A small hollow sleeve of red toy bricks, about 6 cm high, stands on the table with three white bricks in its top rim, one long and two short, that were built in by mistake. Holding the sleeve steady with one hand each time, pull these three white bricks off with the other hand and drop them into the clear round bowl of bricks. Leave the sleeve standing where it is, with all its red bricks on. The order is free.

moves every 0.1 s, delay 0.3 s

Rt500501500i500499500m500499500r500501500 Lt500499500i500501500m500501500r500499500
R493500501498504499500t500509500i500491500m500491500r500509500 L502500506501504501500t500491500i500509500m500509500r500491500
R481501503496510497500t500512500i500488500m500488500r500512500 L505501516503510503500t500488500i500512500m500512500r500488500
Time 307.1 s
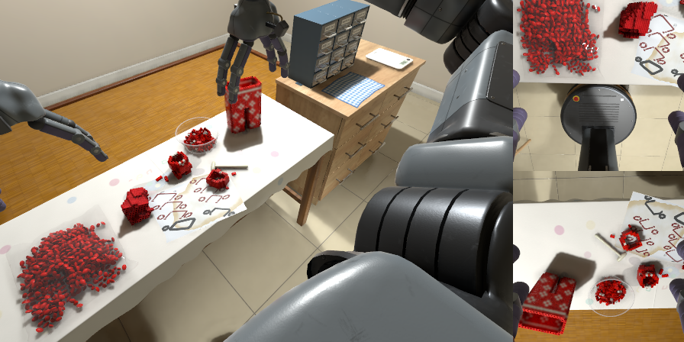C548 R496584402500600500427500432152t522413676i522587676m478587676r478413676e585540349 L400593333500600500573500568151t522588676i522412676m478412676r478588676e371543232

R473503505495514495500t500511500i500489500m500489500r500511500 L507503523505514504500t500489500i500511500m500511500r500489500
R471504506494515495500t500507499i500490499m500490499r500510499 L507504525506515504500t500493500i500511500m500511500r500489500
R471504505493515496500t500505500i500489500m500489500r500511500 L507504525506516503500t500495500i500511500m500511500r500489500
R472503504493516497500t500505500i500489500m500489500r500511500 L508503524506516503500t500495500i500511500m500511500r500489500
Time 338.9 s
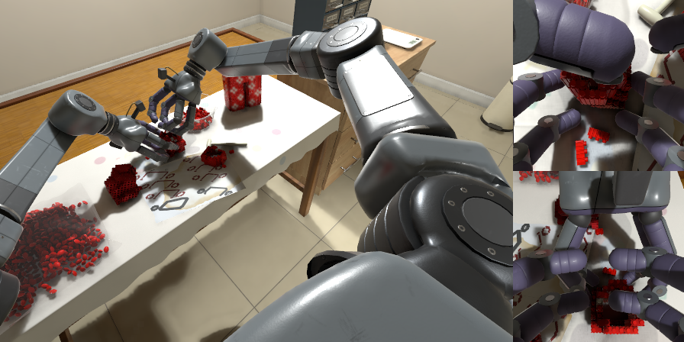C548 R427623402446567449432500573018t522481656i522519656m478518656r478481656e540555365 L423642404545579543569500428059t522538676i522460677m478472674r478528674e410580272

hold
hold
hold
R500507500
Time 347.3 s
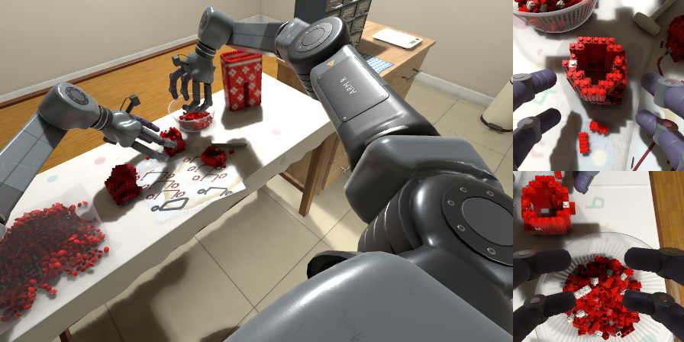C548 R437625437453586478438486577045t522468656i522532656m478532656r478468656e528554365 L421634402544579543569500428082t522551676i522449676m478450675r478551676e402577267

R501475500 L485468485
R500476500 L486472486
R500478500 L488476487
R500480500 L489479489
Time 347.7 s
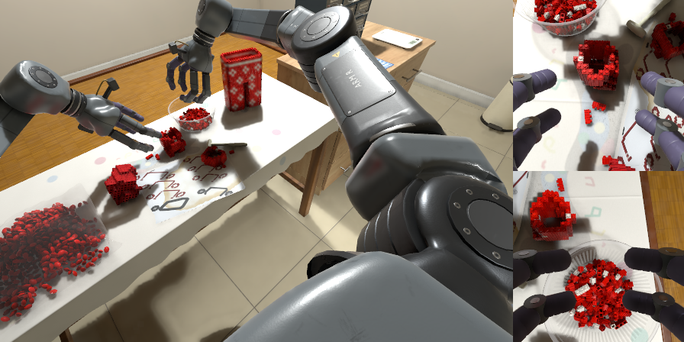C548 R437615437453586478438486577045t522468656i522532656m478532656r478468656e529549365 L414618396544579543569501428082t522551676i522449676m478450675r478551676e392572261

R500486499 L492485493
R500494500 L496493497
hold
hold
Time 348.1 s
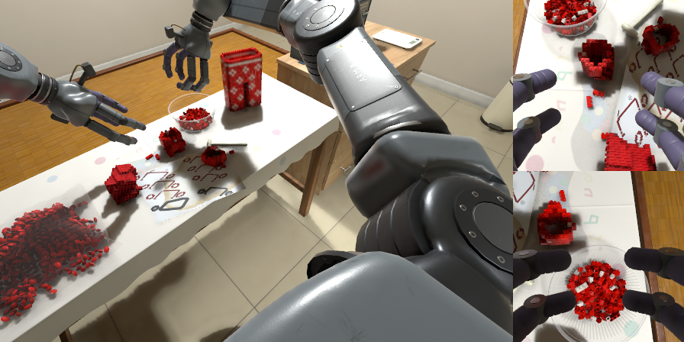C548 R437606437453586478438486577045t522468656i522532656m478532656r478468656e529546364 L409608390544579543569500428082t522551676i522449676m478450675r478551676e387569257

hold
hold
hold
hold
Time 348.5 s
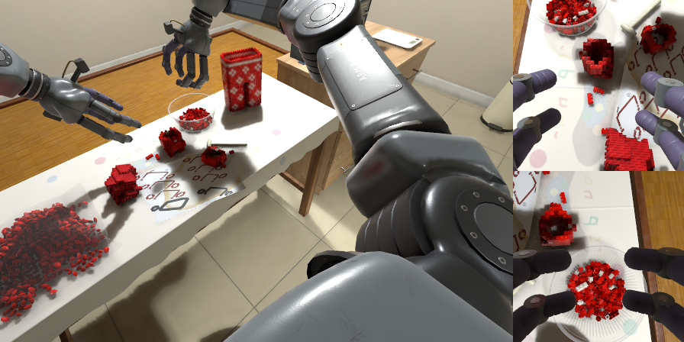C548 R437605437453586478438486577045t522468656i522532656m478532656r478468656e529546364 L408607390545579543569500428082t522551676i522449676m478450675r478551676e387569257

hold
hold
hold
hold
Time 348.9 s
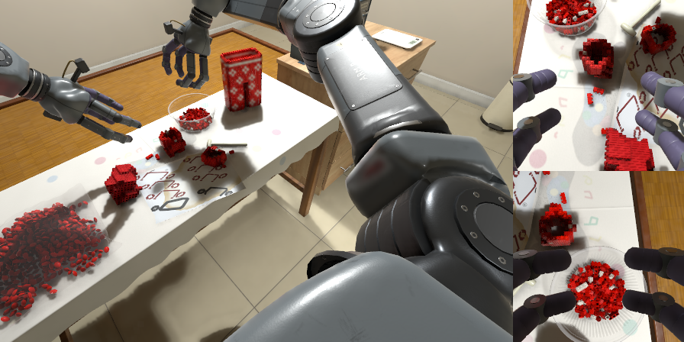C548 R437605437453586478438486577045t522468656i522532656m478532656r478468656e529546364 L408607390545579543569500428082t522551676i522449676m478450675r478551676e387569257

hold
hold
hold
hold
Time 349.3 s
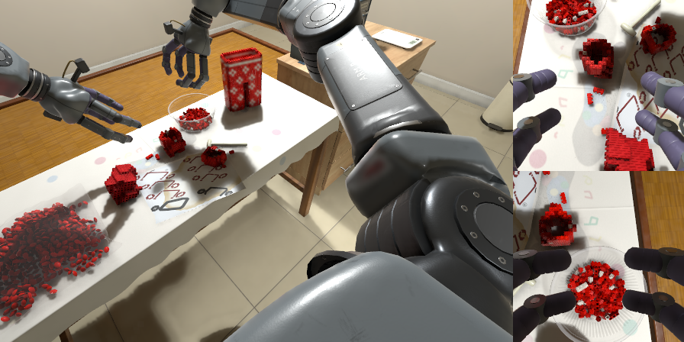C548 R437605437453586478438486577045t522468656i522532656m478532656r478468656e529546364 L408607390545579543569500428082t522551676i522449676m478450675r478551676e387569257

hold
hold
hold
hold
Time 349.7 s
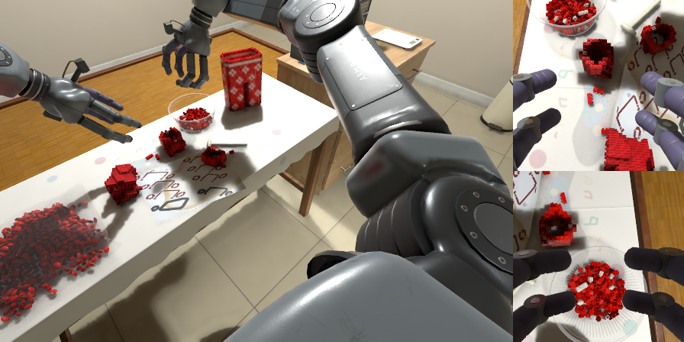C548 R437605437453586478438486577045t522468656i522532656m478532656r478468656e529546364 L408607390545579543569500428082t522551676i522449676m478450675r478551676e387569257

hold
hold
hold
hold
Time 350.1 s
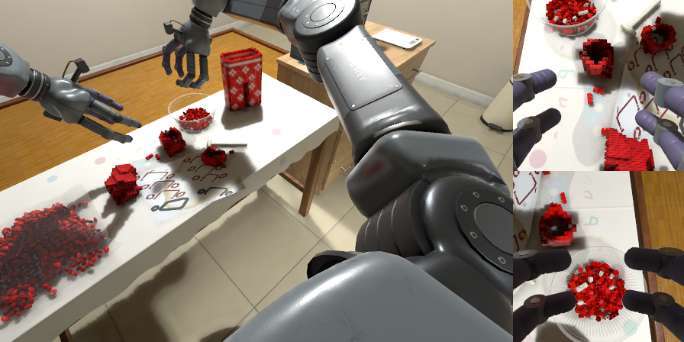C548 R437605437453586478438486577045t522468656i522532656m478532656r478468656e529546364 L408607390545579543569500428082t522551676i522449676m478450675r478551676e387569257

hold
hold
hold
hold
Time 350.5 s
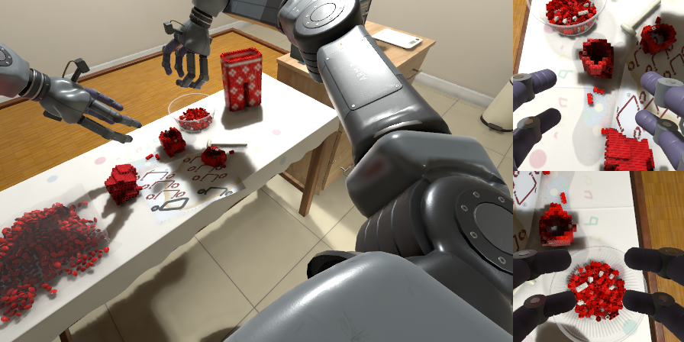C548 R437605437453586478438486577045t522468656i522532656m478532656r478468656e529546364 L408607390545579543569500428082t522551676i522449676m478450675r478551676e387569257

hold
hold
hold
hold
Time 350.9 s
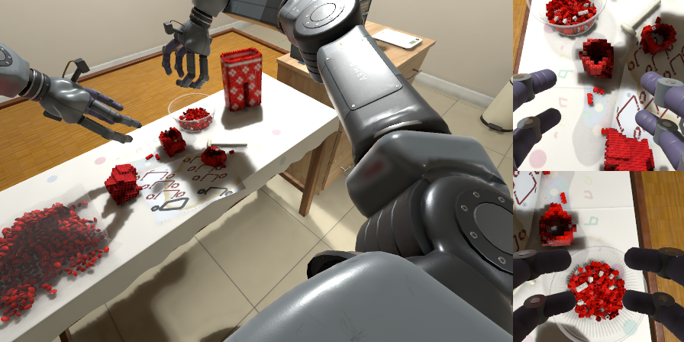C548 R437605437453586478438486577045t522468656i522532656m478532656r478468656e529546364 L408607390545579543569500428082t522551676i522449676m478450675r478551676e387569257

hold
hold
hold
hold
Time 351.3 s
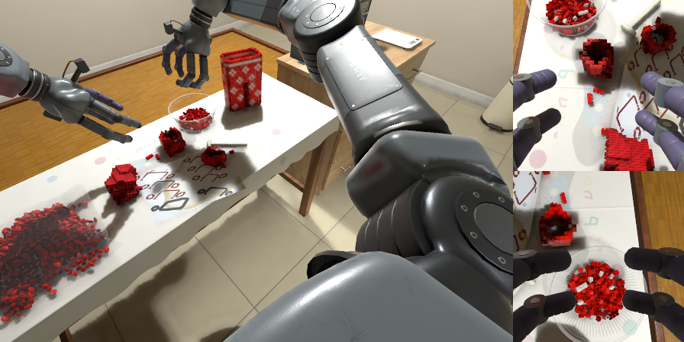C548 R437605437453586478438486577045t522468656i522532656m478532656r478468656e529546364 L408607390545579543569500428082t522551676i522449676m478450675r478551676e387569257

hold
hold
hold
hold
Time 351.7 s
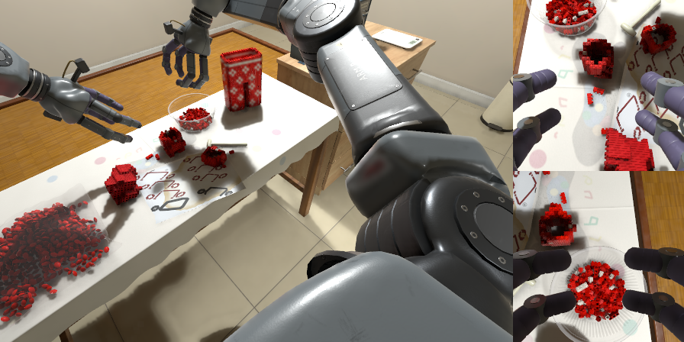C548 R437605437453586478438486577045t522468656i522532656m478532656r478468656e529546364 L408607390545579543569500428082t522551676i522449676m478450675r478551676e387569257

hold
hold
hold
hold
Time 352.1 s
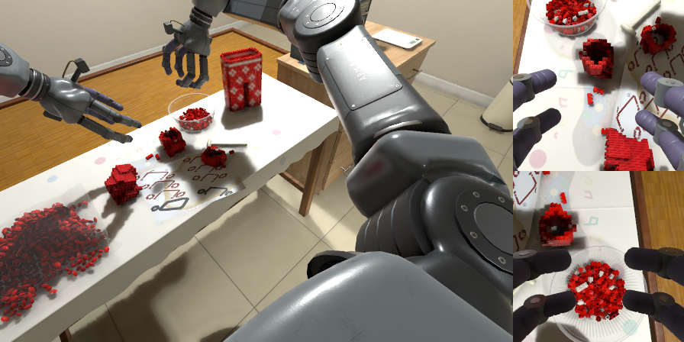C548 R437605437453586478438486577045t522468656i522532656m478532656r478468656e529546364 L408607390545579543569500428082t522551676i522449676m478450675r478551676e387569257

hold
hold
hold
hold
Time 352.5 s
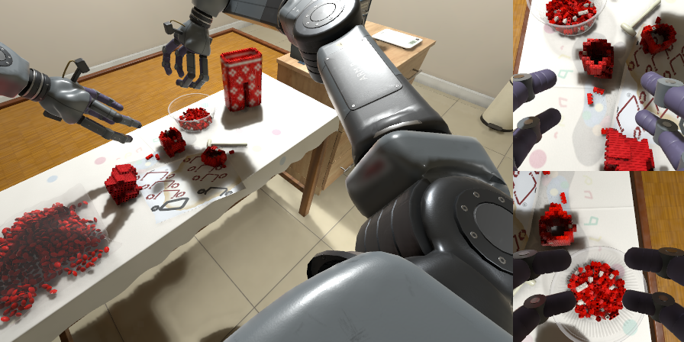C548 R437605437453586478438486577045t522468656i522532656m478532656r478468656e529546364 L408607390545579543569500428082t522551676i522449676m478450675r478551676e387569257

hold
hold
hold
hold
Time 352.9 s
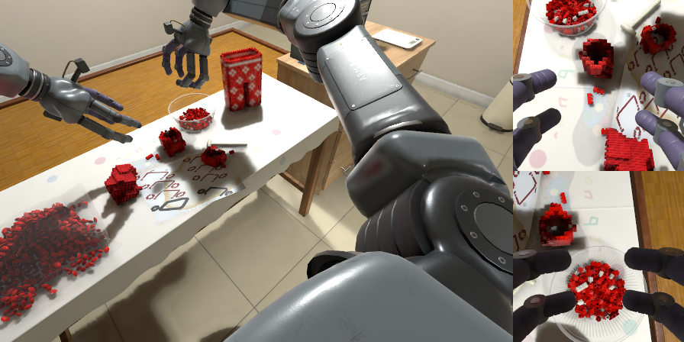C548 R437605437453586478438486577045t522468656i522532656m478532656r478468656e529546364 L408607390545579543569500428082t522551676i522449676m478450675r478551676e387569257

hold
hold
hold
hold
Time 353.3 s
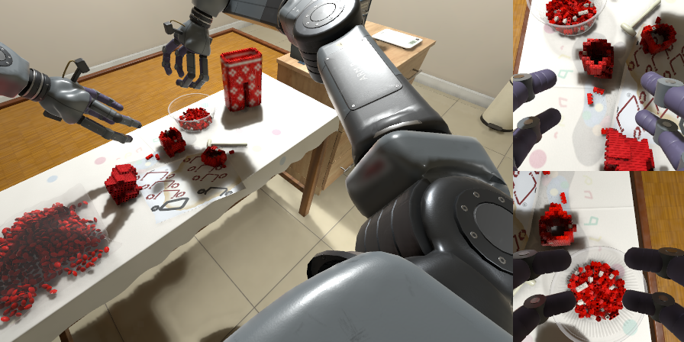C548 R437605437453586478438486577045t522468656i522532656m478532656r478468656e529546364 L408607390545579543569500428082t522551676i522449676m478450675r478551676e387569257

hold
hold
hold
hold
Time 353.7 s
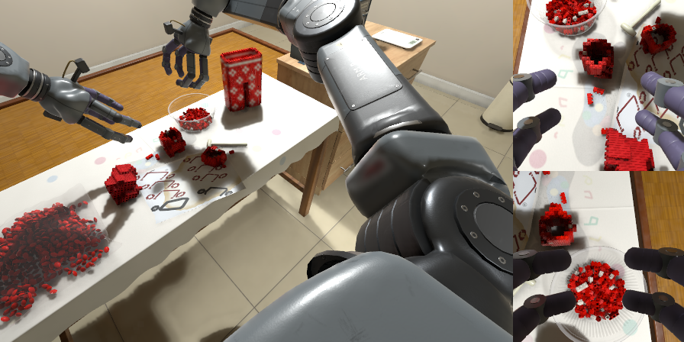C548 R437605437453586478438486577045t522468656i522532656m478532656r478468656e529546364 L408607390545579543569500428082t522551676i522449676m478450675r478551676e387569257

hold
hold
hold
hold
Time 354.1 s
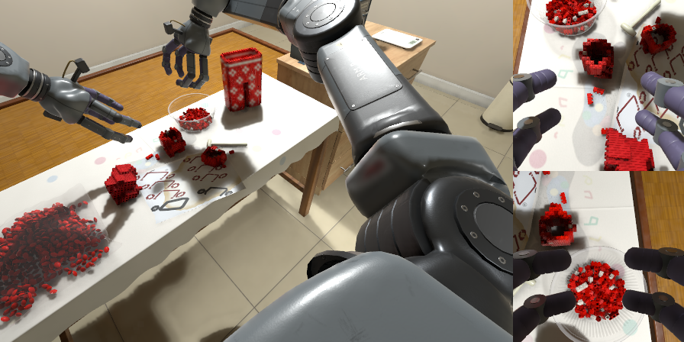C548 R437605437453586478438486577045t522468656i522532656m478532656r478468656e529546364 L408607390545579543569500428082t522551676i522449676m478450675r478551676e387569257

hold
hold
hold
hold
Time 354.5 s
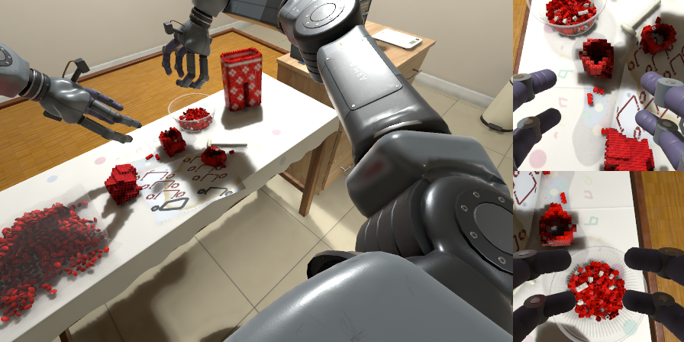C548 R437605437453586478438486577045t522468656i522532656m478532656r478468656e529546364 L408607390545579543569500428082t522551676i522449676m478450675r478551676e387569257

hold
hold
hold
hold
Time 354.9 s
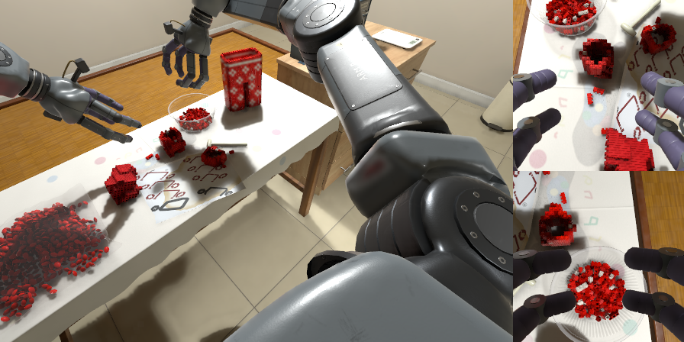C548 R437605437453586478438486577045t522468656i522532656m478532656r478468656e529546364 L408607390545579543569500428082t522551676i522449676m478450675r478551676e387569257

hold
hold
hold
hold
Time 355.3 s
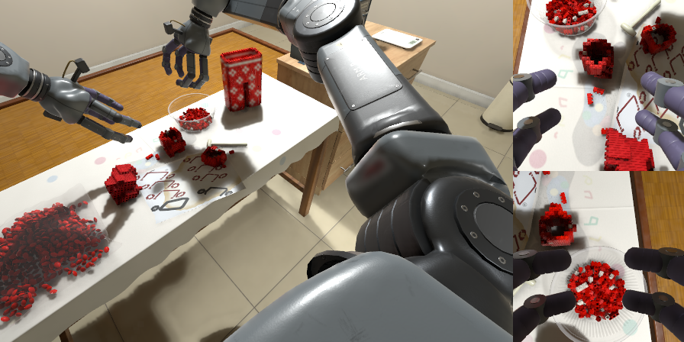C548 R437605437453586478438486577045t522468656i522532656m478532656r478468656e529546364 L408607390545579543569500428082t522551676i522449676m478450675r478551676e387569257

hold
hold
hold
hold
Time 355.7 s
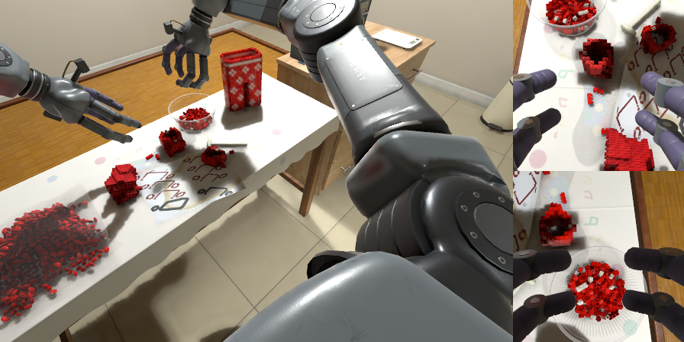C548 R437605437453586478438486577045t522468656i522532656m478532656r478468656e529546364 L408607390545579543569500428082t522551676i522449676m478450675r478551676e387569257

done
